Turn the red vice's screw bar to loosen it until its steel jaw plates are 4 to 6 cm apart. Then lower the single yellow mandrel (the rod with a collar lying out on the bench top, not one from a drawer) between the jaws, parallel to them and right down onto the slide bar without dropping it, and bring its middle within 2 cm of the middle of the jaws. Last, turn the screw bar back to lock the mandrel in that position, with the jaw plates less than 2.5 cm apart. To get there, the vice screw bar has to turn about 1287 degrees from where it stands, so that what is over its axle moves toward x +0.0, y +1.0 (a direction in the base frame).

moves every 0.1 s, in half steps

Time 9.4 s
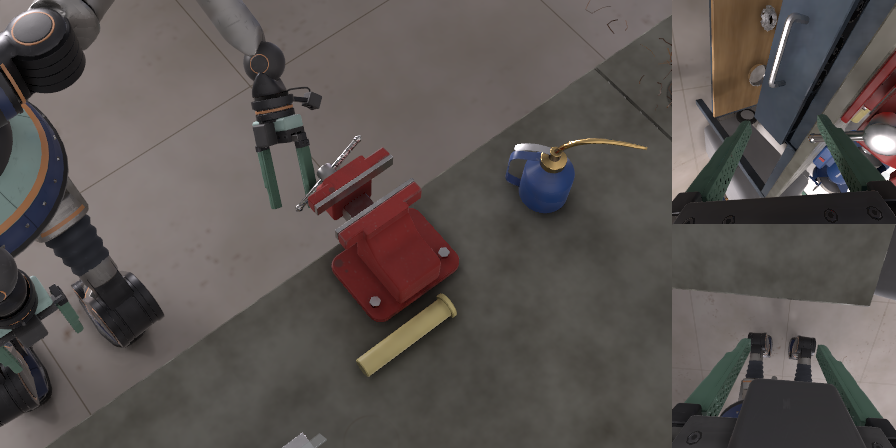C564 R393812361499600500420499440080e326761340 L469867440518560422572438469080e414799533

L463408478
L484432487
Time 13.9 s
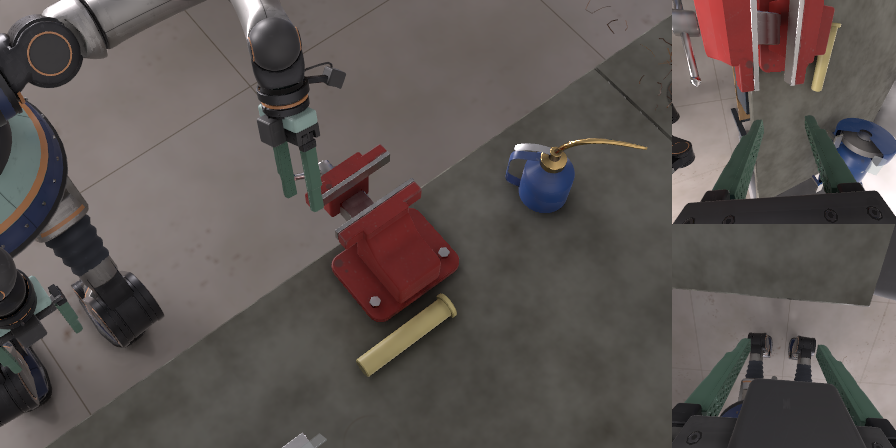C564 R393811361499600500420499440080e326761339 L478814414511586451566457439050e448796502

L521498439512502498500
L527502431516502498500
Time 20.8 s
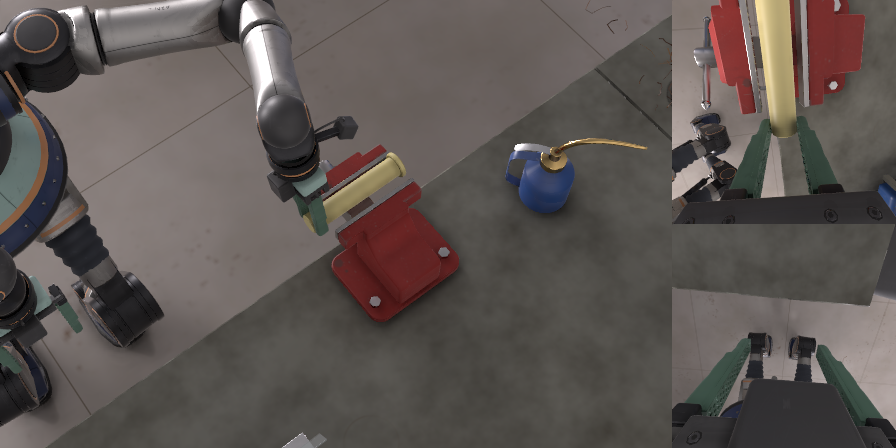C564 R393812361499600500420499440080e326761340 L480828413511599491560486421030e456794483

L502540498
L500542500
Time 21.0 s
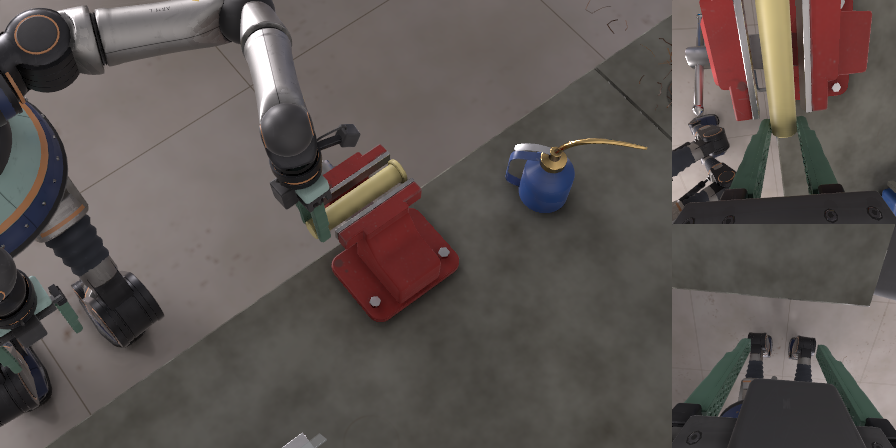C564 R393811361499600500420499440080e326761340 L481832413511599491560486421030e455795484

L500540500
L500530500
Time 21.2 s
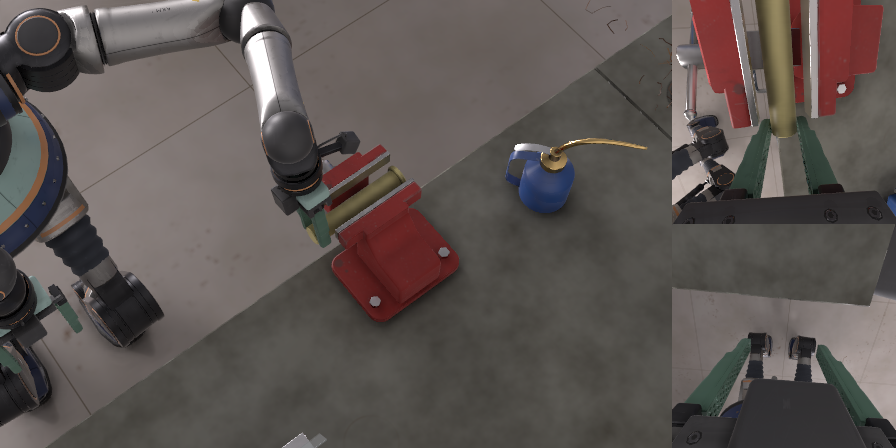C564 R393811361499600500420499440080e326761340 L481837413511599491560486421030e455796485

L500520500
L500514500
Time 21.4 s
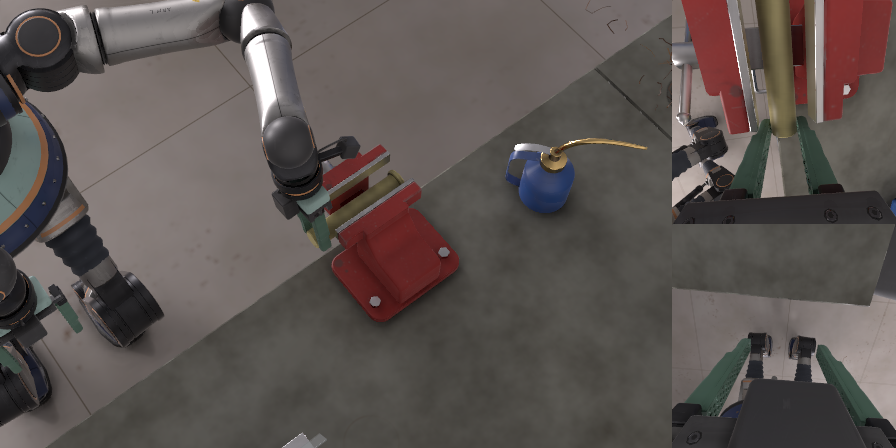C564 R393811361499600500420499440080e326761340 L480839413511599491560486421030e455797485

L500512500
L500508500
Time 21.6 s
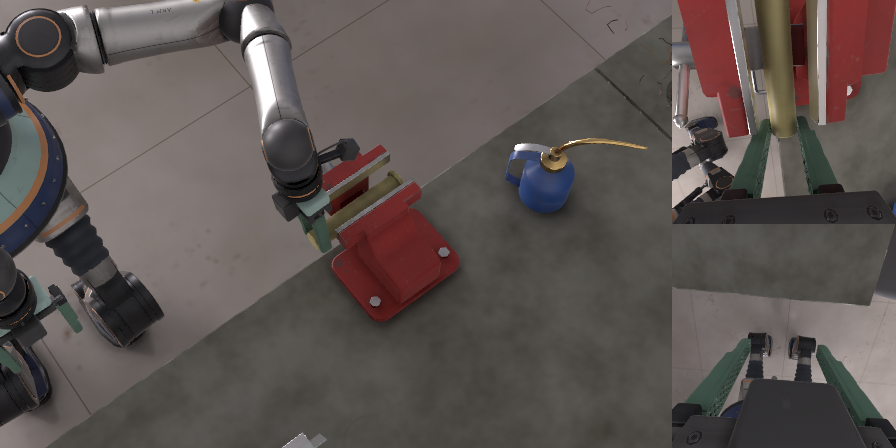C564 R393811361499600500420499440080e326761340 L481840413512599491560486421030e455797485

hold
hold
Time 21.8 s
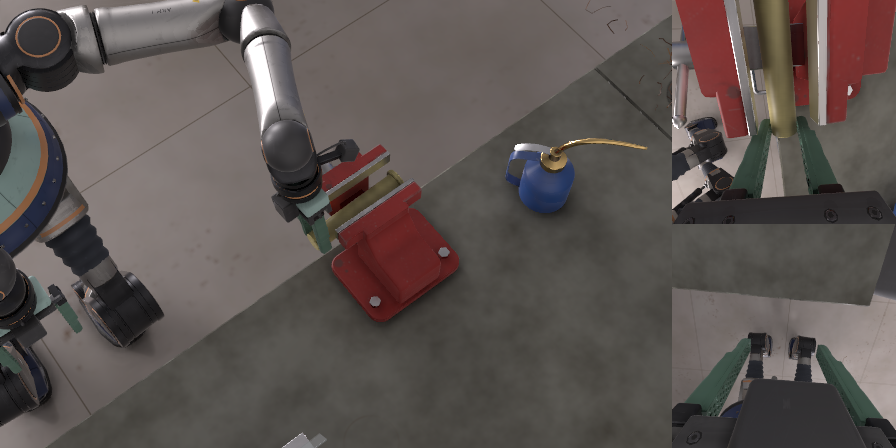C564 R393811361499600500420499440080e326761340 L481840412512599491560486421030e455797485

hold
L500502502500500502540
L500502502500500502540
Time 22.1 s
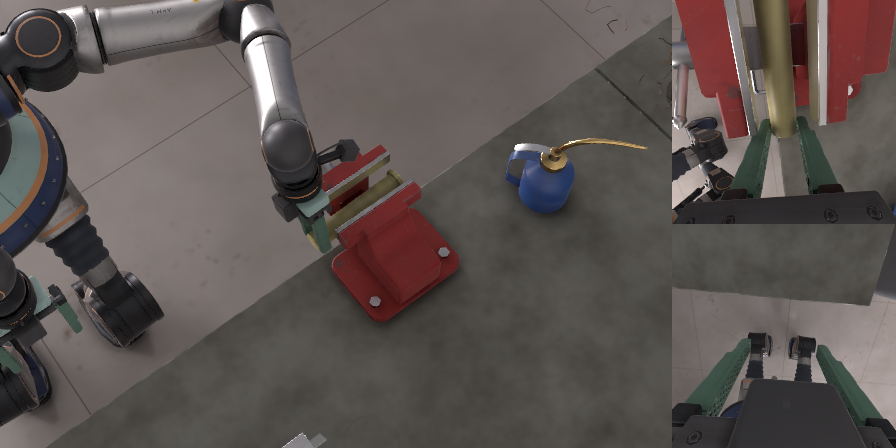C564 R393812361499600500420499440080e326761340 L481841413512599491559486421030e455797485

L500502500500498502540
L500502500500498502540
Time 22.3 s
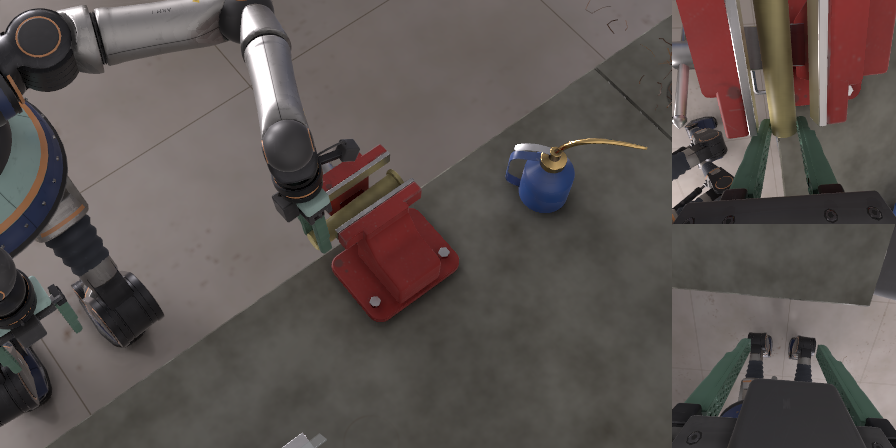C564 R393811361499600500420499440080e326761340 L481841413512599491560486421030e455797485

L500502500500500500540
L500502500500500500540
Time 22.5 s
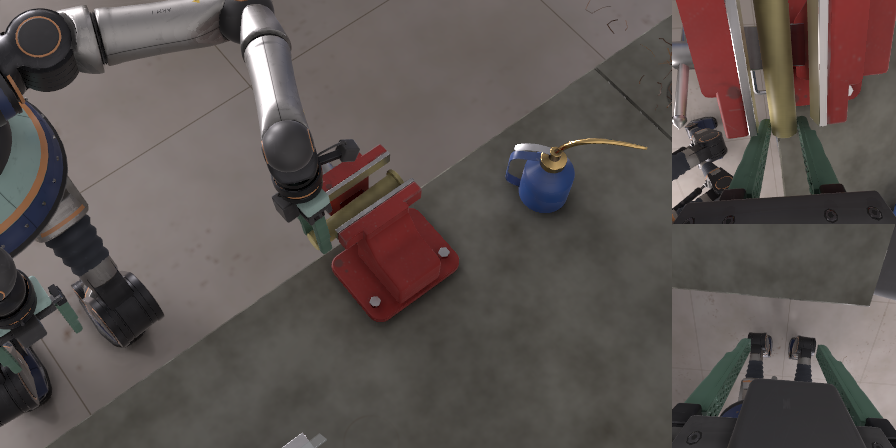C564 R393812361499600500420499440080e326761340 L481841413512599491560486421036e455797485

L500502500500500502540
L500500500500500502540
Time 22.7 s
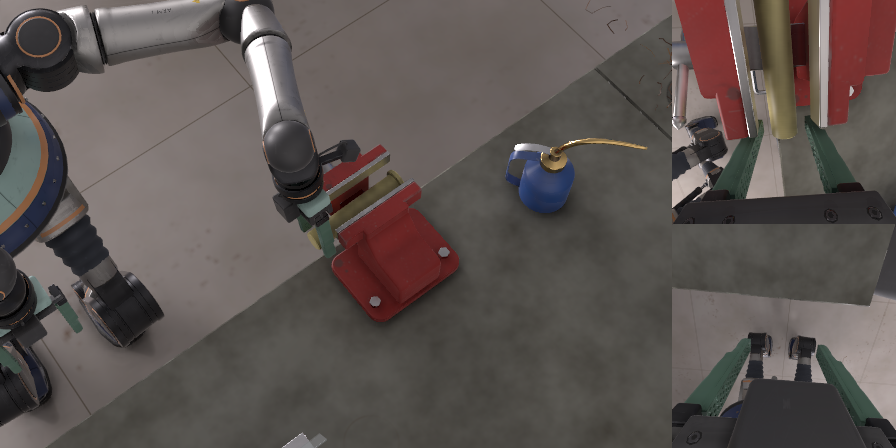C564 R393811361499600500420499440080e326761340 L481841413511599491560486421054e455797485

hold
hold
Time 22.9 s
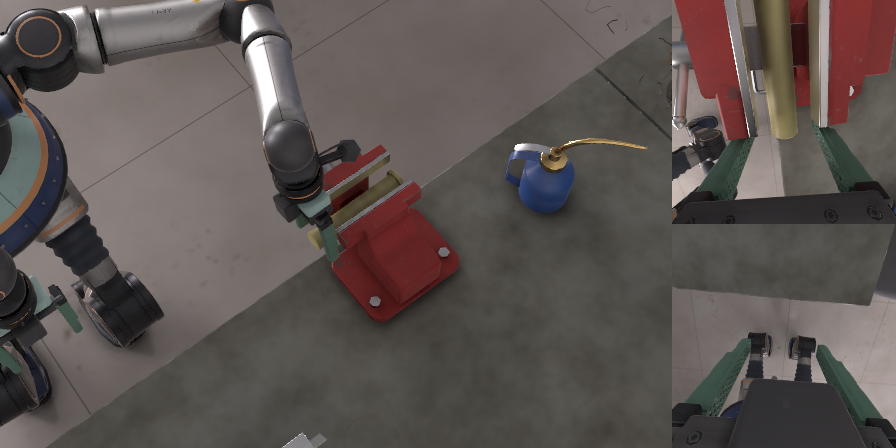C564 R393811361499600500420499440080e326761340 L481841413511599491560486421072e455797485

hold
hold
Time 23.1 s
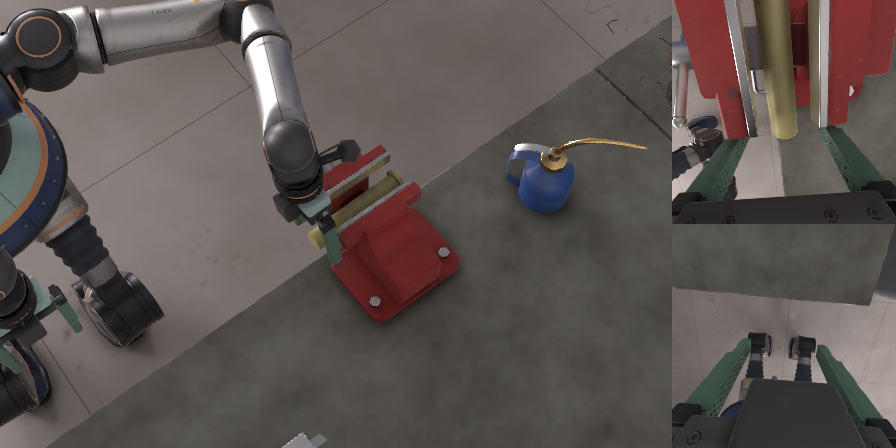C564 R393811361499600500420499440080e326761340 L481841413511599491560486421080e455797485

hold
hold
L498490502
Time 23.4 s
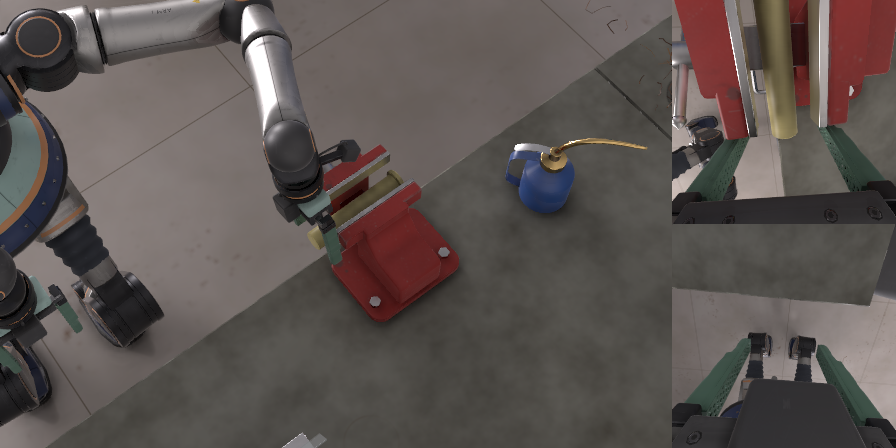C564 R393811361499600500420499440080e326761340 L481841413511599491560486421080e455797485

L495472503
L495450507
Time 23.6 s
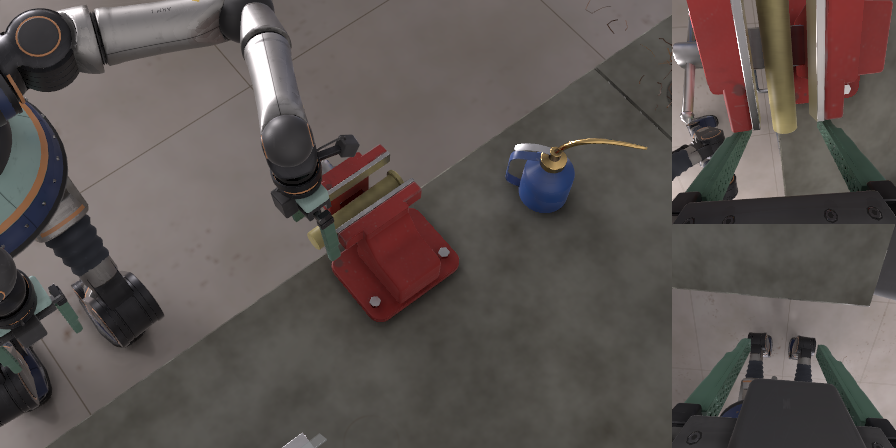C564 R393811361499600500420499440080e326761340 L480837413511599491560486421080e455797485

L492430515498500500500
L488420528492498501500
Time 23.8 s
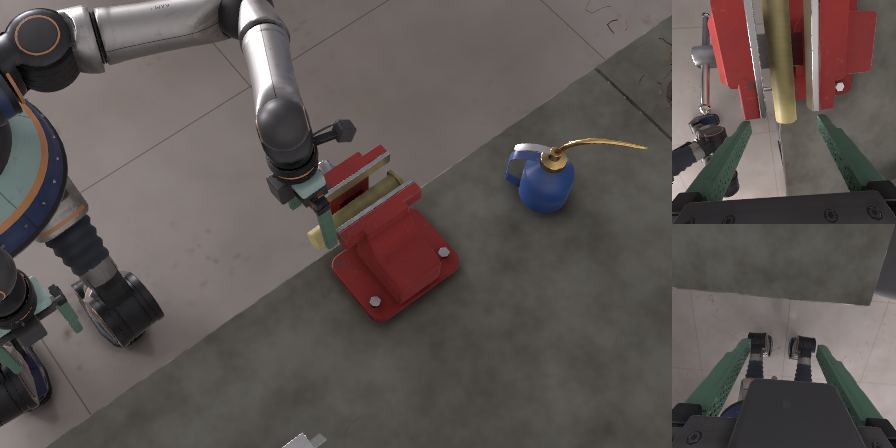C564 R393812361499600500420499440080e326761340 L479831414511599490560486421080e455795485

L485418546482496501500
L483434562473496502500
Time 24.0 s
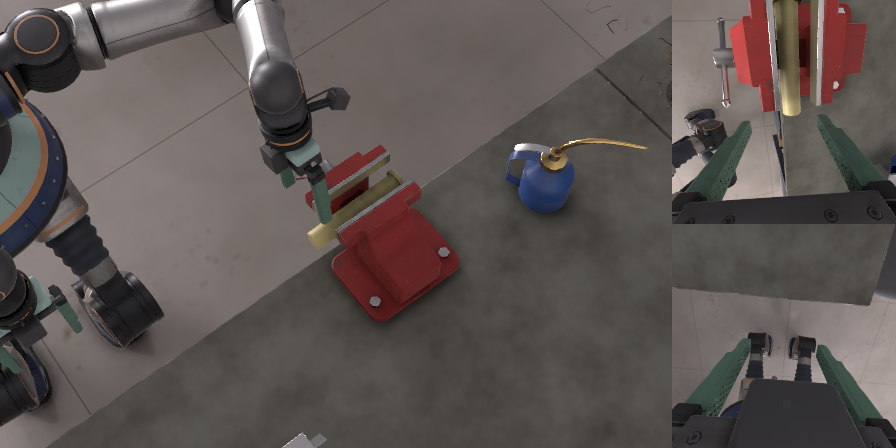C564 R393812361499600500420499440080e326761340 L478822419511598484561481423080e453793491

L483452574469494501500
L481472584469494501500
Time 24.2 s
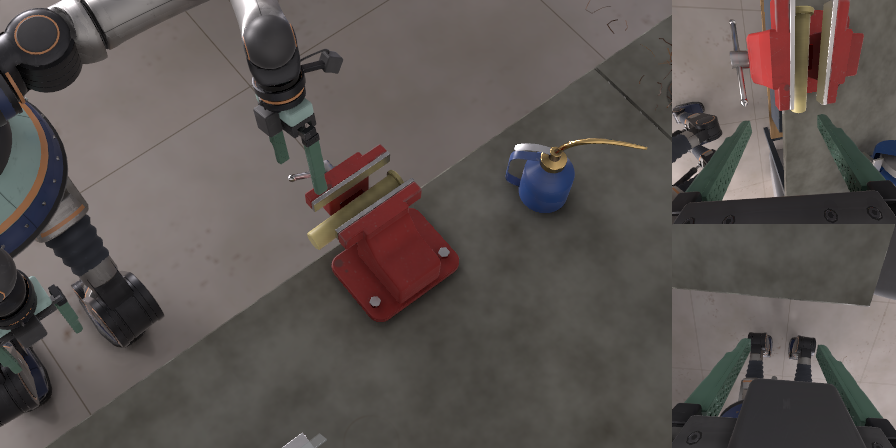C564 R393812361499600500420499440080e326761340 L475815429512595470563470429080e447791504

L480488590471496502500e404478625
L480498592471496504500
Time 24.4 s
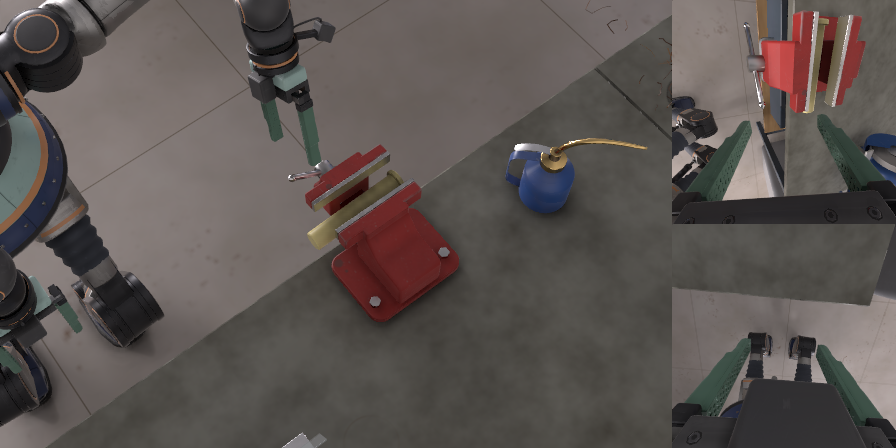C564 R393811361499600500420499440080e326761340 L473815439512591461564463433080e437788517

L480504592469494503500
L481520586469494503500
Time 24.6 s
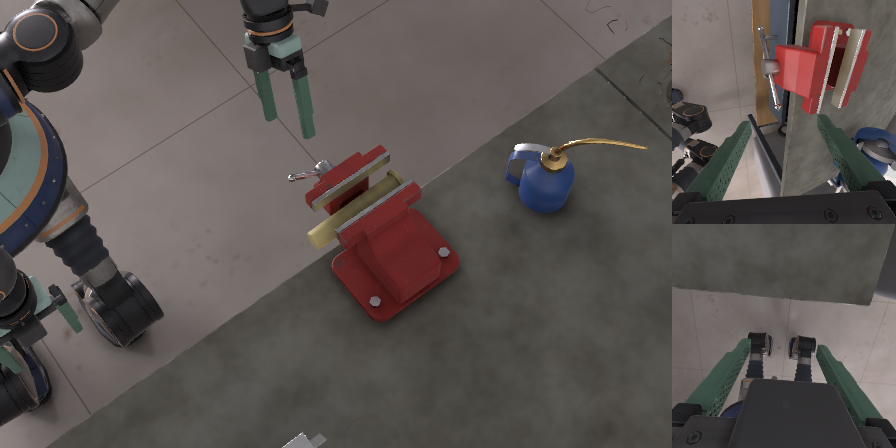C564 R393811361499600500420499440080e326761340 L471815449512586450566456440080e423787528

L482540576469494501500
L486560563469494501500
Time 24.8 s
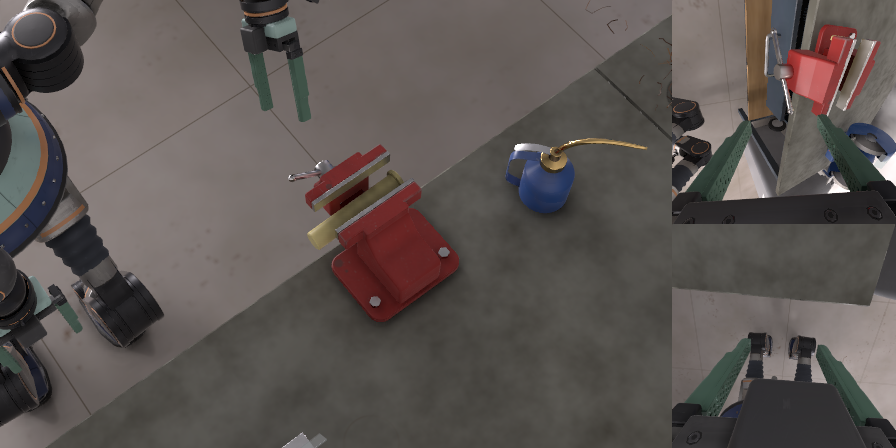C564 R393812361499600500420499440080e326761340 L469821457513580441568449447080e410790535

L491576549469494501500
L497584532471496502500
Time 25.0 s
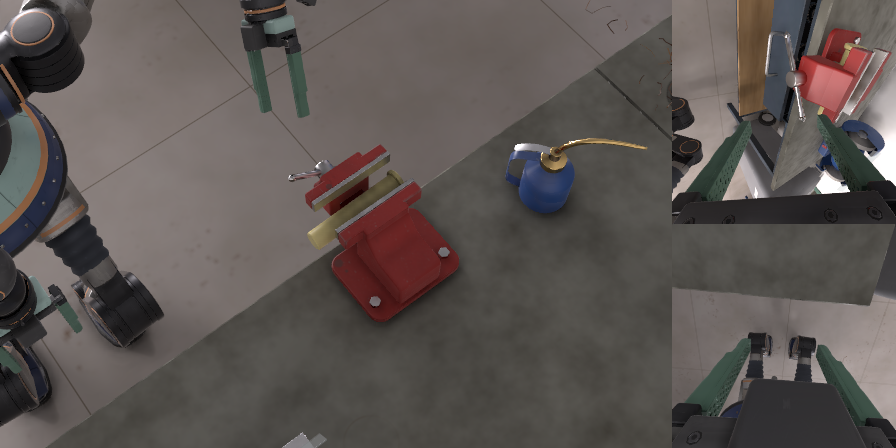C564 R393811361499600500420499440080e326761340 L468829461514572432569444455080e400795538

L504584515473496502500
L508574501477496503500
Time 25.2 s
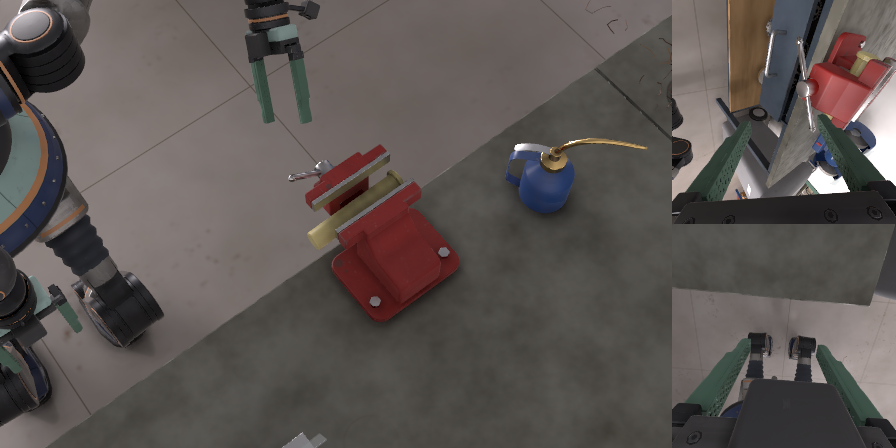C564 R393811361499600500420499440080e326761340 L469838462515565425570440461080e396801539

L507556493484496502500
L505534493492498501500
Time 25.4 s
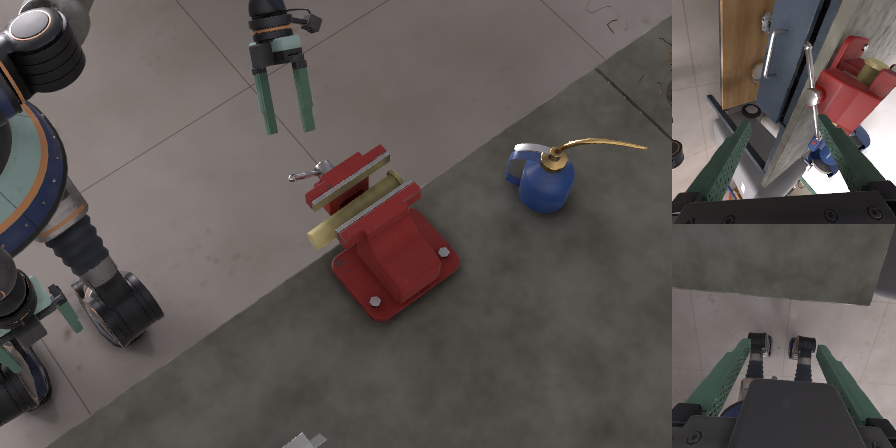C564 R393811361499600500420499440080e326761340 L469844461515561422571438466080e395805538

L503514496
L502502500500500500500
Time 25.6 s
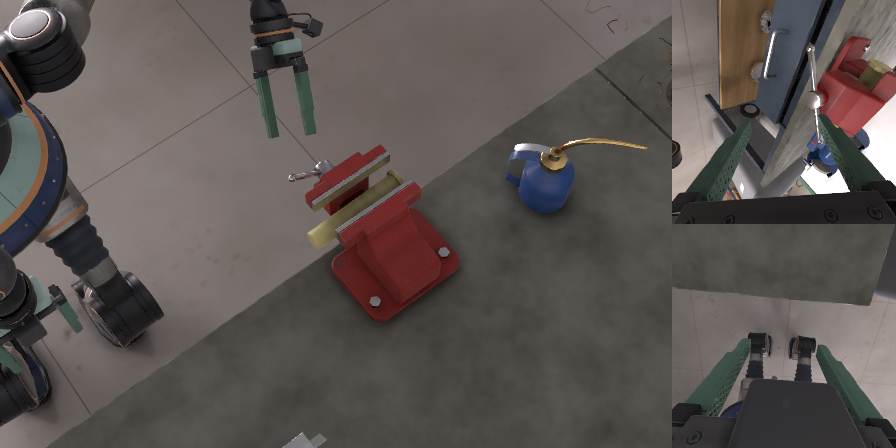C564 R393811361499600500420499440080e326761340 L470844461515560422571438466080e395807538

hold
hold
L506498485500498500500
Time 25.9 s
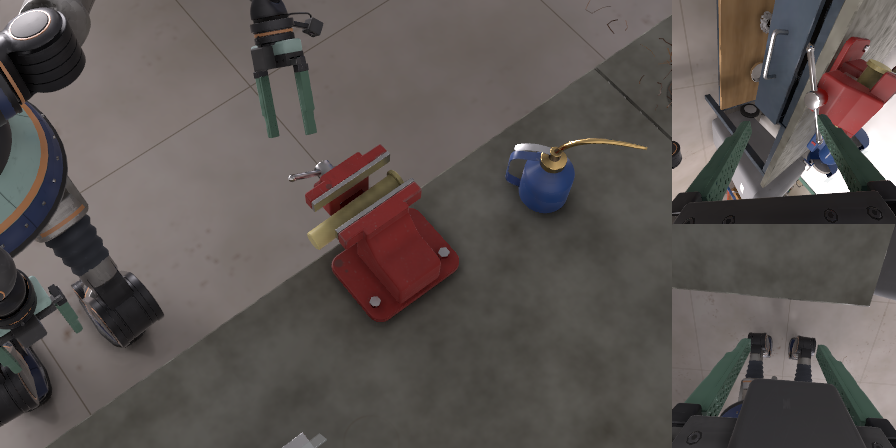C564 R393811361499600500420499440080e326761340 L470844461515560422571438466080e395807538

L515494466
L520494450
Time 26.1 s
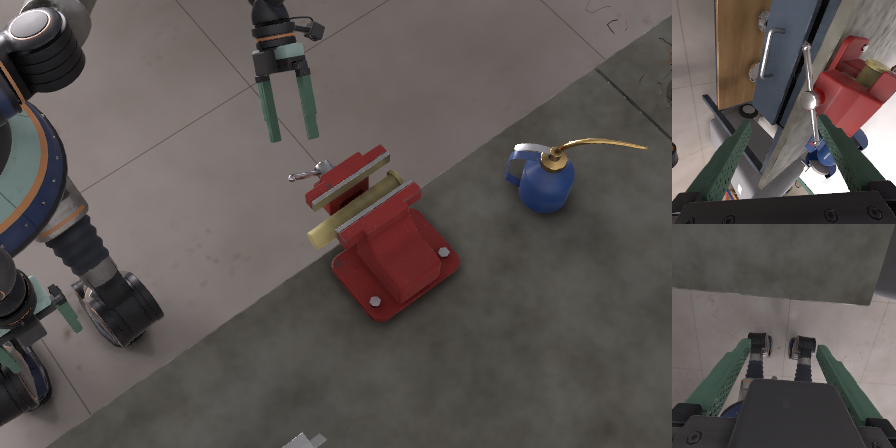C564 R393811361499600500420499440080e326761340 L471844458516560422571438467080e398806537

L519496444e542500490
L506498446e534498491
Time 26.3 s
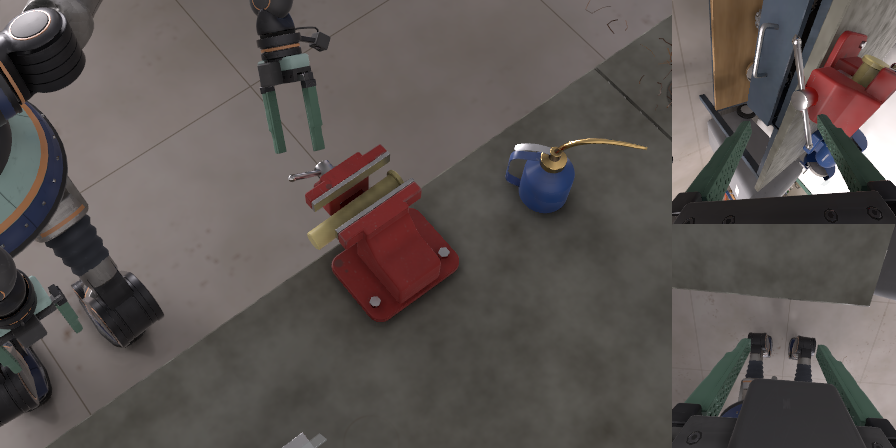C564 R393811361499600500420499440080e326761340 L473843452516560422571438467080e403806536

L491500454
L475504464
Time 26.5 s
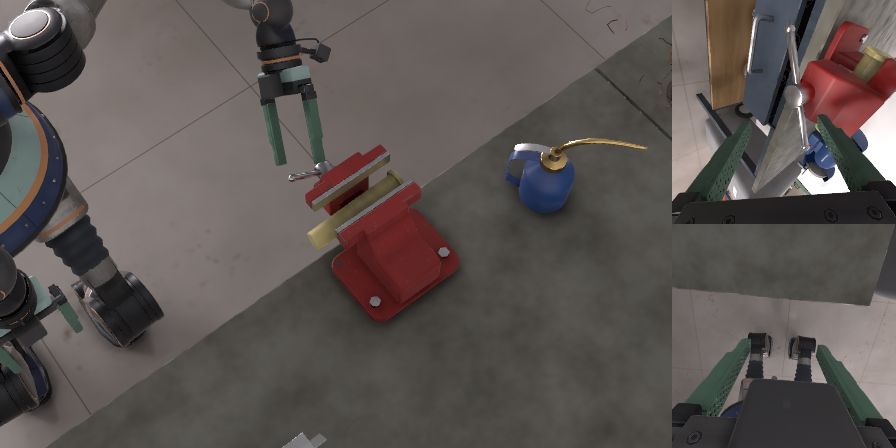C564 R393811361499600500420499440080e326761340 L473843448516560422571438467080e405805536

L464514468
L458534469
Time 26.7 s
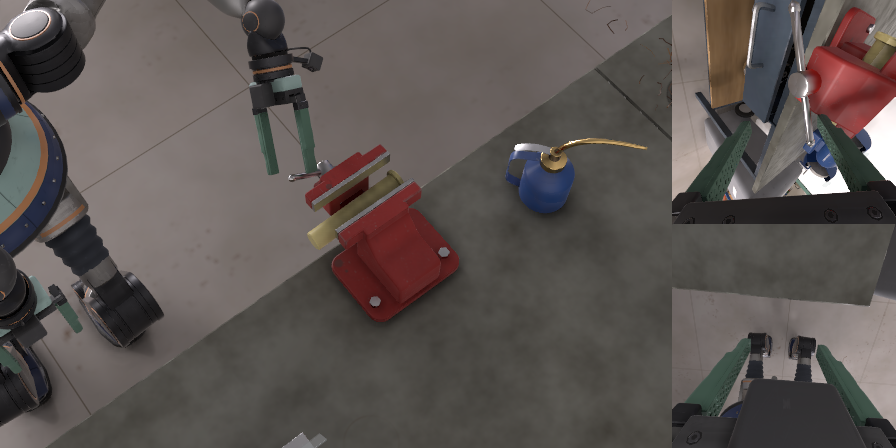C564 R393811361499600500420499440080e326761340 L470844444516560422571438467080e405804536

L460552470
L465584477
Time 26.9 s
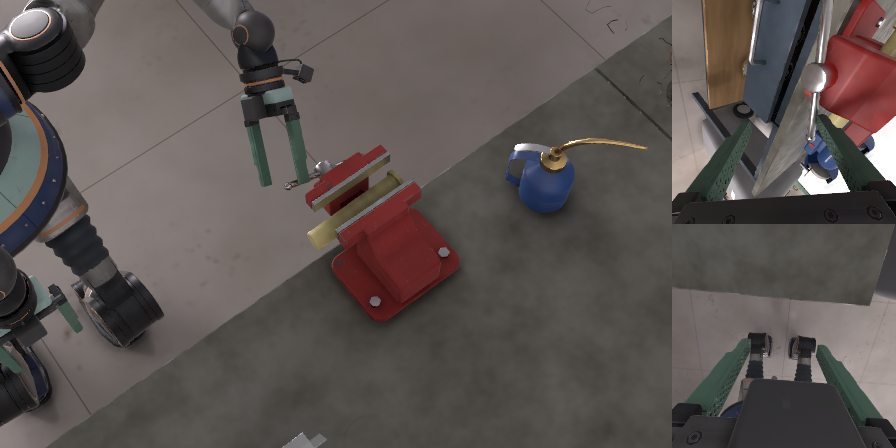C564 R393811361499600500420499440080e326761340 L466849440518559422571437468080e404804536

L481604491
L516604517
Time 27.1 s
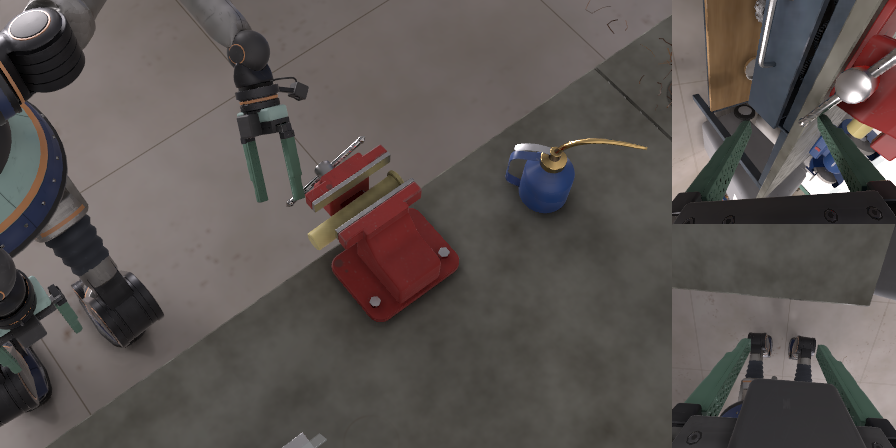C564 R393812361499600500420499440080e326761339 L465856438518559421570436469080e406806535

L547588539
L573554555
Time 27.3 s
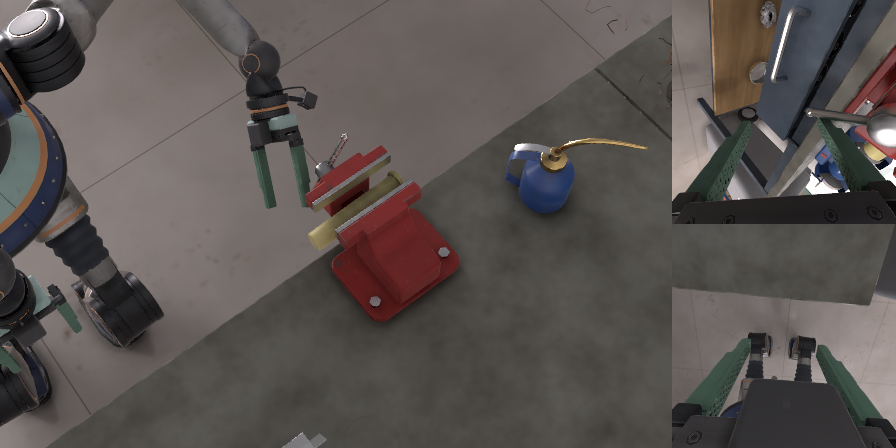C564 R393811361499600500420499440080e326761339 L469868442517559421570437467080e407811534

L585516563
L585474563
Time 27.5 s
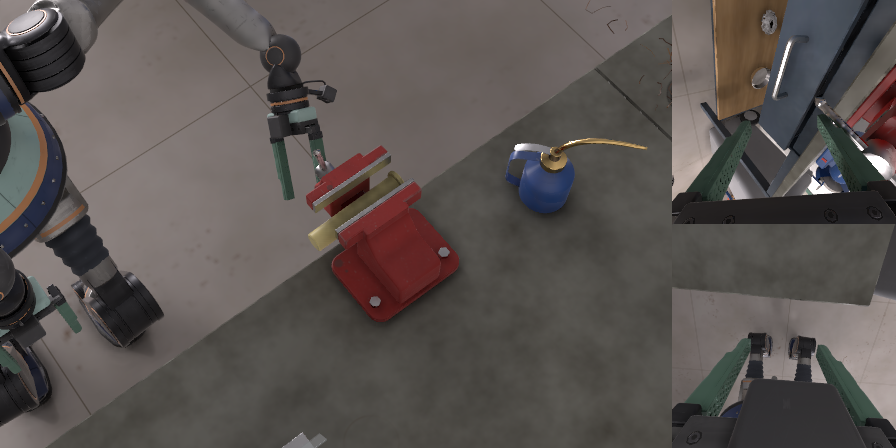C564 R393811360499600500420500440080e326761339 L476870448515559421570437466080e409814532

L573438553
L544408529
